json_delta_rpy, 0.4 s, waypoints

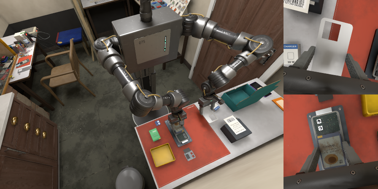R 482 26 58, 32 0 -95, 1 -100 0, 57. L 470 246 104, 32 0 -95, 1 -100 0, 75. Base. Camera 744 -252 940, -57 13 -81, 35 93 -9

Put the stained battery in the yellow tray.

{"right": {"position": {"x": 83.9, "y": -119.5, "z": 13.1}, "rotation": {"roll": -0.1, "pitch": 0.0, "yaw": -2.5}, "grip": 0.42}, "left": {"position": {"x": -0.1, "y": 0.0, "z": 0.0}, "grip": 0.58}}
